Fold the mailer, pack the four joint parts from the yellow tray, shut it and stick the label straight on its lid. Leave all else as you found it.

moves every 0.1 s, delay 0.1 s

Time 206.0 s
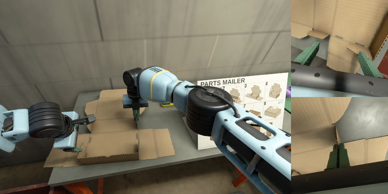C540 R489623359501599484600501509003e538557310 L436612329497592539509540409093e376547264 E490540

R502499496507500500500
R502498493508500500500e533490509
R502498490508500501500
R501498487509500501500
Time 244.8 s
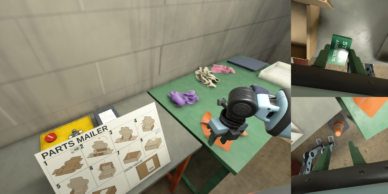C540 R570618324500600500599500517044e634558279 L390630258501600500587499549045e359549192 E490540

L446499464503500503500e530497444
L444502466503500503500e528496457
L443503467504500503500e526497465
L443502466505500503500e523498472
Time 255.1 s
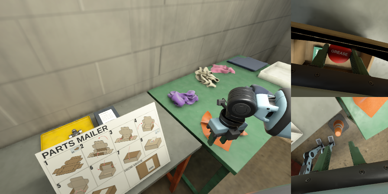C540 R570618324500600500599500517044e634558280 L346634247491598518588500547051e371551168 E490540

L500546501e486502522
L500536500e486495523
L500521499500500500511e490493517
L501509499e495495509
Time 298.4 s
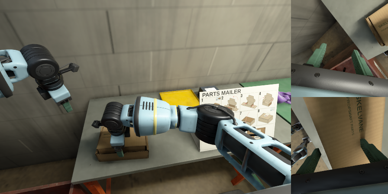C540 R473635333499600508493491599096e550576314 L422586352480594527565533431063e385526277 E490540

R500510496494500499500 L533483516
R500508497 L518492508
L506498503
R503501497
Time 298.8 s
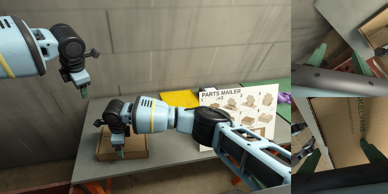C540 R473638332500600499493501600096e548577314 L436578359477594526561534428063e399523286 E490540

R507493496497502500491
R520484497498509500500
R537476498500516500488
R551477498501521499500
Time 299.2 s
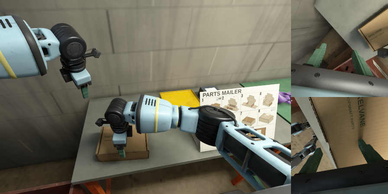C540 R477634330500600498499502600087e553577314 L437578359478594526561534429063e399523286 E490540

R557481497501524499491e557494500
R561485496501526499500e560495495
R562487495500527500495e560496490
R563491492500527500500
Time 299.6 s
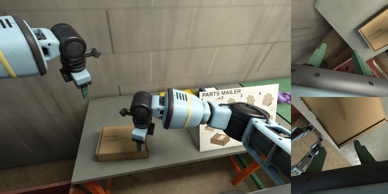C540 R500626330500600500532500595068e577575314 L436578359478594526561534429063e399523286 E490540

R563493491500527499495
R563495491499528499500
R562496490499528500494
R563496490500528500500
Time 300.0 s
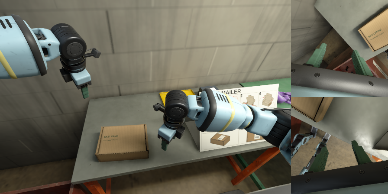C540 R527622326500600500567500574058e602573306 L436578359478594526561534429063e399523286 E490540

R562495490500528499495
R562495491499528499500
R560496491499526500500e543475458
R550496492500522500500
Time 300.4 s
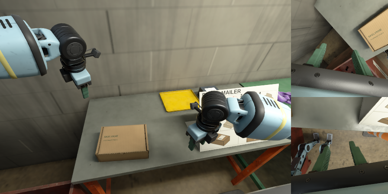C540 R554620322500600500592500540047e624568289 L436578359478594526561534429063e399523286 E490540

R534497494500515500500
R518499497500508499500
R507500500500503499497
hold
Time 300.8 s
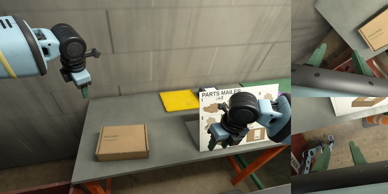C540 R570619319500600500599500517047e635560277 L436578359478594526561534429063e399523286 E490540

hold
hold
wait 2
B501498498
B503494496
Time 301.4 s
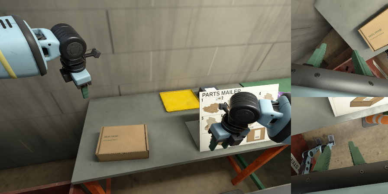C540 R570619319500600500599500516044e635560277 L436578359478594526561534429063e399523286 E490540

B506491493
B508487490
B509484487
B511481485
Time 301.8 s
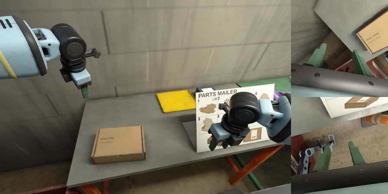C540 R570619320501600500599499516044e635560277 L436578359478594526561534429063e399523286 E490540

B513479482
B514476480
L501501501 B515473478
B517470477
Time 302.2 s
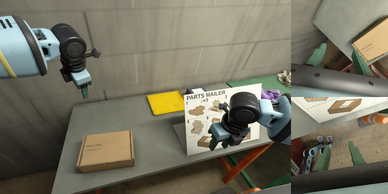C540 R571619320501600500599499516044e635560277 L436578359478594526561534429063e399523286 E490540

B518468474
B519466473
B520464471
R500500500 B521463470
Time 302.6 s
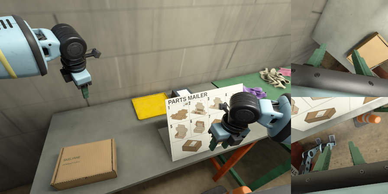C540 R570619319500600500599499516044e635560277 L437578359478594526561534429063e399523286 E490540

B522461469
B522460469
B523460468
B523460468
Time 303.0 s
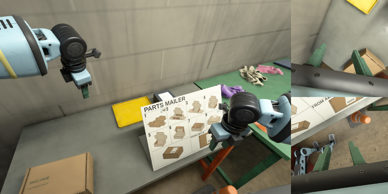C540 R570619319500600500599499516044e635560277 L437578359478594526561534429063e399523286 E490540

B522460468
B522460468
B522461468
B522462469
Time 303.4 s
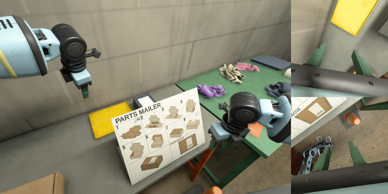C540 R570619319500600500599500516044e635560277 L437578359478594526561534429063e399523286 E490540

B521463471
B520465472
B519467473
B518468474
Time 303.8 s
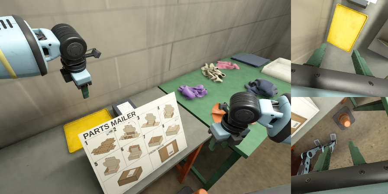C540 R570619319500600500599500516044e635560277 L437578359477594526561534429063e399523286 E490540

B516470477
B515473479
B514476481
B512479483
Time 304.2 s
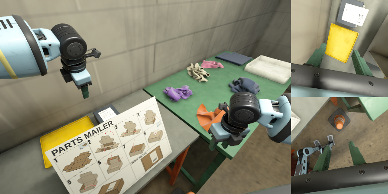C540 R570619319500600500599500516044e635560277 L436578359477594526561534429063e399523286 E490540

B510482485
B509485487
B507489490
B505492494
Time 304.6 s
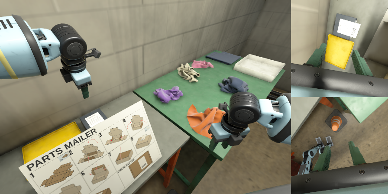C540 R570619319500600500599500516044e635560277 L436578359477594526561534429063e399523286 E490540

B503495497
hold
hold
hold
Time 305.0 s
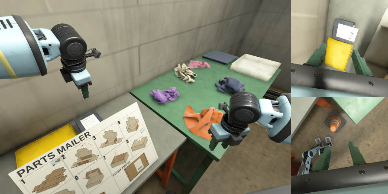C540 R570619319500600500599500516044e635560277 L436578359477594526561534429063e399523286 E490540

hold
hold
L500511500
L499525500
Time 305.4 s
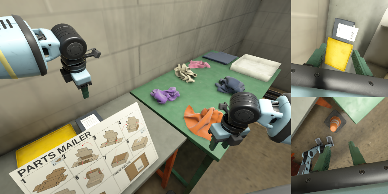C540 R570619319500600500599500516044e635560277 L437578359478594526561534429063e399523286 E490540

L498543501500499500500
L498555501e499525506
L498563500e501528506
L499562500500499500500e503530506
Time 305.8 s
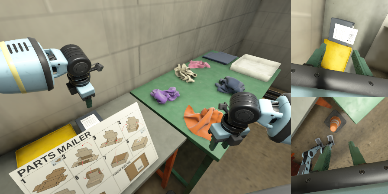C540 R570619319500600500599500516044e635560277 L436595360477594526562534429063e398531288 E490540

L499559500e504530506
L500555499e505529505
L501539499e504521503
L502523498e503512501
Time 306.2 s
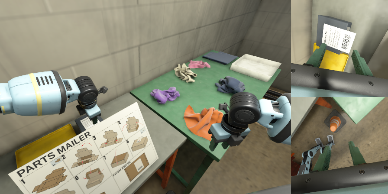C540 R570619319500600500599500516044e635560277 L435621359477594525562534430063e400544290 E490540

L501512498500500499500
hold
hold
hold
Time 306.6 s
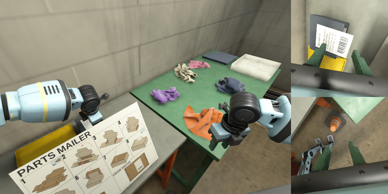C540 R570619319500600500599500516044e635560277 L436627359477594525563534430063e401547291 E490540

L499513499
L498526499
L498530499
L497523502500500500497
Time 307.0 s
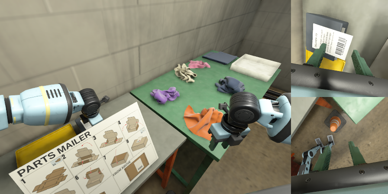C540 R570619319500600500599500516044e635560277 L435633359478594525563534430063e401551291 E490540

L494513506
L491504509501500500490
L494498506
L498498502500500501489
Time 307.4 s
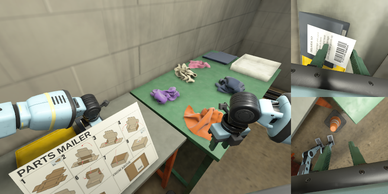C540 R570619319500600500599500516044e635560277 L433639361478594525563534430051e403555291 E490540

L499498500
L500499500500500500490
L501497499
L501496499500500500491
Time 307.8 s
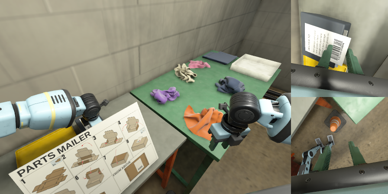C540 R570619319500600500599500516044e635560277 L433638361477594525562534430031e403555291 E490540

L500496499
L499496501500500500489e500494500
L499496501
L498494503501500500488
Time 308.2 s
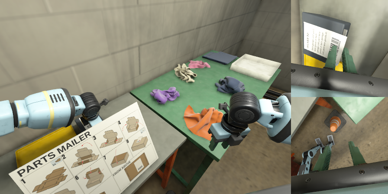C540 R570619320500600500599500516044e635560277 L433637360478594525562534429012e402553291 E490540

L498496502
L500500500500499500500
L501503499
hold
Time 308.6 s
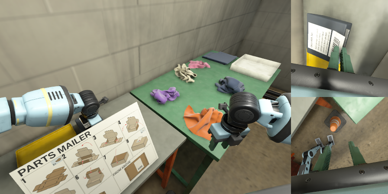C540 R570619320500600500599500516044e635560277 L433634361477594526562535430006e402552291 E490540

hold
hold
L499500501
L498496502
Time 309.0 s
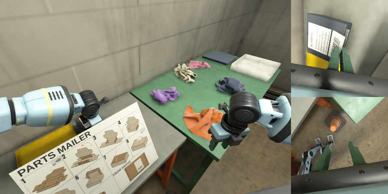C540 R570619320500600500599500516044e635560277 L433634361477594526562535430006e402551291 E490540

L496491504
L495489505
L495486506
L495484505
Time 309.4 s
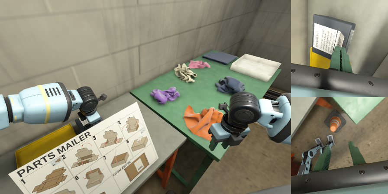C540 R570619319500600500599500516044e635560277 L431630363477594526562535430001e401550291 E490540

L494481506
L495480506
L496477503
L495474498e493483496
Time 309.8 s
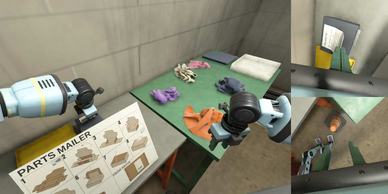C540 R570619320500600500599500516044e635560277 L429623365477594526563534430000e400547291 E490540

L484472487501501501500e479479487
L470475476502502501500e464480475
L456483466503502501500e453485464
L448490460503502501500e450490455
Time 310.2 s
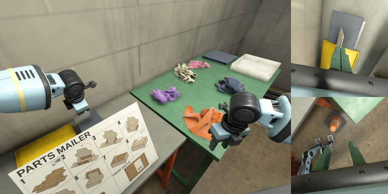C540 R570619319500600500599500516044e635560277 L422611360477593527561536430000e391539285 E490540

L446495457503503502500e451495449
L447493459504503502500e456498445
L453497460506505503500e461505443
L460499464511508505500e467508440
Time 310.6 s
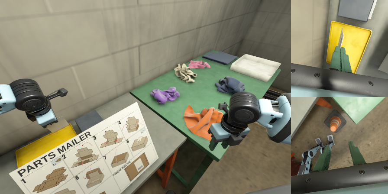C540 R570619320500600500599500516044e635560277 L399608343476591534557542429000e370536263 E490540

L468505468516512508500
L477506473519514509500
L486510476521515510500
L492509481522516510500
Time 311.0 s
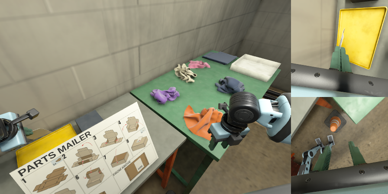C540 R570619320500600500599500516044e635560277 L384609329474579556541562433000e358542237 E490540

L498510486520515510500
L502509490518513509500e499518472
L503509493516511507500e500516479
L502507494513509506500
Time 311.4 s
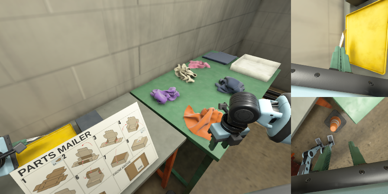C540 R570619320500600500599500516044e635560277 L383613323480555581517584448000e355550220 E490540

L502503496509506504500
L501502499504503502500
hold
L500500501
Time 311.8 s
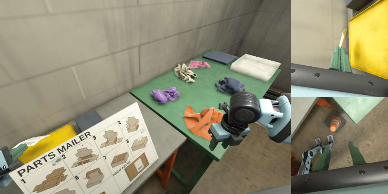C540 R570619320500600500599500516044e635560277 L384615320485542589507591458000e355552216 E490540

hold
B498501504
B491503514
B482504529
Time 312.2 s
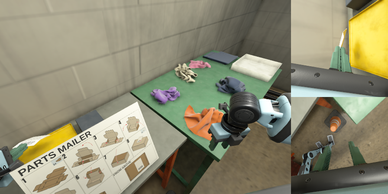C540 R570619319500600500599500516044e635560276 L384615320485542589507591458000e355552216 E490540

L499499497 B472506544
B464508557
B459509565
B457509570
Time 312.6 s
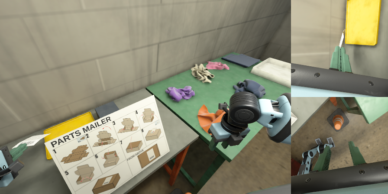C540 R570619319500600500599500516044e637560276 L384615320485542589507591458000e355552222 E490540

B456509571
B457508569
B461508563
B467507553
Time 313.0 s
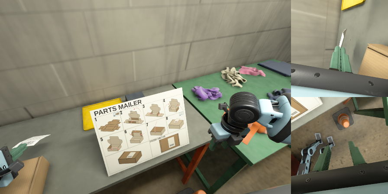C540 R570619320501600500599499516044e637560276 L384615321485542589507591459000e356552222 E490540

B475506541
B485503526
hold
hold
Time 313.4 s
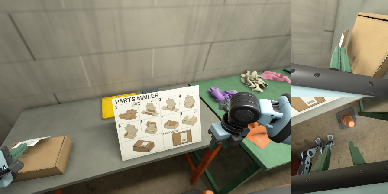C540 R570619320501600500599499516044e635560278 L384615321485542590507591459000e355553217 E490540

hold
hold
hold
hold
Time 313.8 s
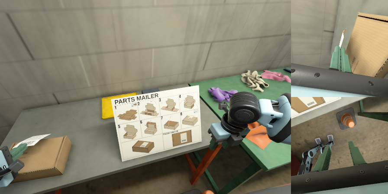C540 R570619319500600500599500516044e635560277 L384615320485542589507591458000e355552216 E490540

hold
hold
hold
hold
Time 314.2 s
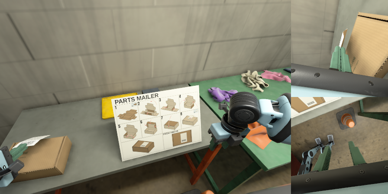C540 R570619319500600500599500516044e635560277 L384615320485542589507591458000e355552216 E490540

L500510492
L501519485
L500520487
L500516493
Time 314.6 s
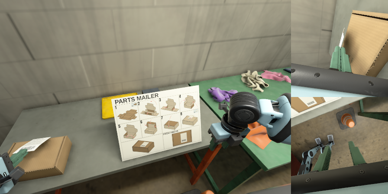C540 R570619319500600500599500516044e635560277 L384620316485542589507591458000e355553215 E490540

L501516496
L501517496
L501517496
L501517496
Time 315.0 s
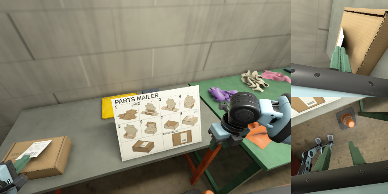C540 R570619319500600500599500516044e635560277 L384627315485542589507591458000e355555217 E490540

L500517496
L500514497
L500509498
L500502499500499500514
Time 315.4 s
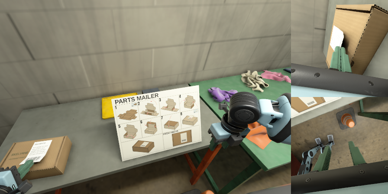C540 R570619319500600500599500516044e635560277 L384634313485542590507591459000e356558220 E490540

L500497501
L500495502
L500496502
L500498500
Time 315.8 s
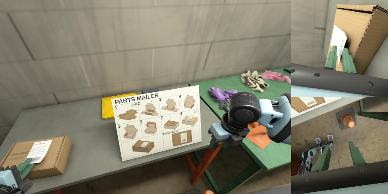C540 R570619319500600500599500516044e635560277 L384633314485542589507591459014e356558220 E490540

L501499494
L502498488
L503497483
L503495482
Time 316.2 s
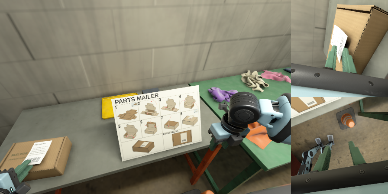C540 R570619319500600500599500516044e635560277 L385632310485542589507591459014e356557218 E490540

L502496488
hold
L500500500
hold
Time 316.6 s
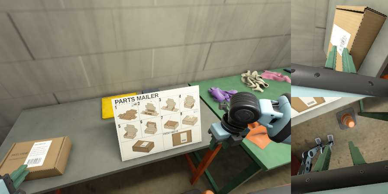C540 R570619319500600500599500516044e635560277 L386631306485542589507591459014e356556214 E490540

L500500500499500500500
L500497499492501499500
L500494498484501498500
L500494501482501497500
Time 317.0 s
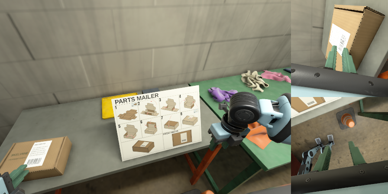C540 R570619319500600500599500516044e635560277 L385630306485549586508587451014e356555213 E490540

L501496505482501496500
L500497507482500497500
L500497508482500497500
L498499513481501497500
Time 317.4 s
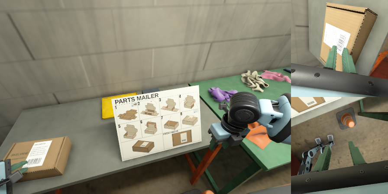C540 R570619319500600500599499516044e635560277 L385628308488571570511571430014e355552212 E490540

L497501519480501497500e500497533
L497502522480500497500e502495541
L495502526478500497500e505495548
L494504530474500496500e510499557
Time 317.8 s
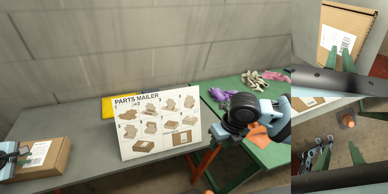C540 R570619320500600500599499516044e635560277 L384628317492588547513547413014e356551225 E490540

L495506532473500495500e517503563
L496509530476500495500
L495512528479500497500
L496516520484500498500
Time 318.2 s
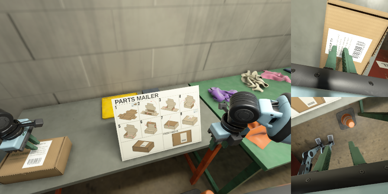C540 R570619320500600500599499516044e635560277 L382631330499599511515512402014e362551250 E490540

L498516512492500499500
L498516504
L499515500
L499511499
